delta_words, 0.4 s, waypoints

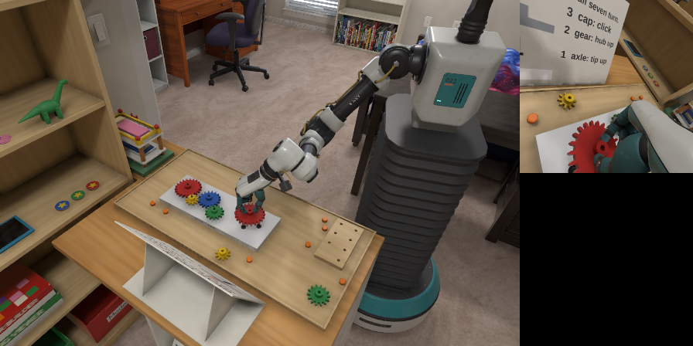R -25 783 745, -2 100 0, -99 -2 -11, 9, tips 14 28 124, 16 60 126, 6 44 64, -10 41 57, -21 40 52. Base. Camera 886, 1 65 76, 100 -1 0

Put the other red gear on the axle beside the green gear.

R left 40 down 7 away 51 cw 4 close 9t502512497i501489496m500500499r499500499l500500499 B500500500
